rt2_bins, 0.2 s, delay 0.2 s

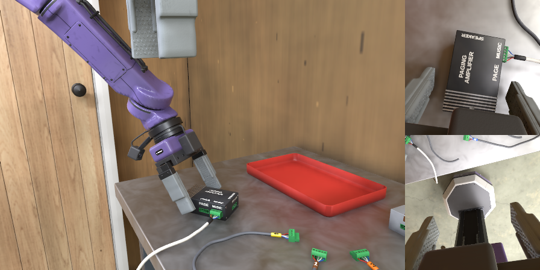R 413 -98 299, 0 0 -100, 0 -100 0, 94. L 538 130 27, 30 -40 -87, -80 -61 0, 94. Camera 331 -390 290, 37 89 -25, 92 -39 -4

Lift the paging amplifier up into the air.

0 128 128 128 128 128 128 0 128 128 128 128 128 127 120
